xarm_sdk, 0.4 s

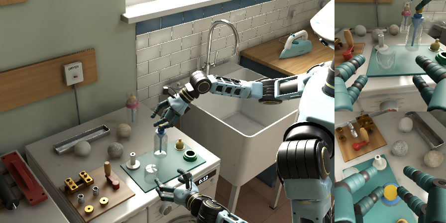R 604 -38 1027, 52 47 -72, 67 -74 0, 38, tips 19 -27 131, 19 27 131, -19 17 131, -19 -17 131. L 459 131 932, 86 -46 -20, -47 -88 1, 75, tips 19 46 131, 19 -46 131, -19 -46 131, -19 46 131. Base. Camera 67 909 1785, 39 -74 -55, -87 -49 3
right.set_servo_cartesian([604.0, -38.0, 1026.9, 180.0, -44.3, 42.0])
right.set_gripper_position(293)
right.move_thumb(18.6, -27.2, 131.4)
right.move_index(18.6, 27.5, 131.2)
right.move_middle(-18.6, 17.4, 130.9)
right.move_ring(-18.6, -16.9, 131.0)
left.set_servo_cartesian([459.3, 130.9, 932.4, 178.5, -78.2, -26.8])
left.set_gripper_position(572)
left.move_thumb(18.6, 45.7, 130.9)
left.move_index(18.6, -45.6, 131.1)
left.move_middle(-18.6, -45.6, 131.1)
left.move_ring(-18.6, 45.6, 131.1)
base.move(0.0, 0.0, 0.0)

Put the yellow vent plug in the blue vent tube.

right.set_servo_cartesian([604.0, -38.0, 1014.6, 180.1, -44.1, 41.9])
right.move_index(18.6, 27.2, 130.6)
right.move_middle(-18.6, -0.2, 123.9)
right.move_ring(-18.6, 0.3, 124.0)
left.set_servo_cartesian([459.2, 130.8, 932.5, 178.6, -78.2, -26.9])
left.set_gripper_position(575)
left.move_thumb(18.6, 45.9, 130.9)
left.move_index(18.6, -46.5, 131.3)
left.move_middle(-18.6, -46.5, 131.3)
left.move_ring(-18.6, 46.5, 131.3)
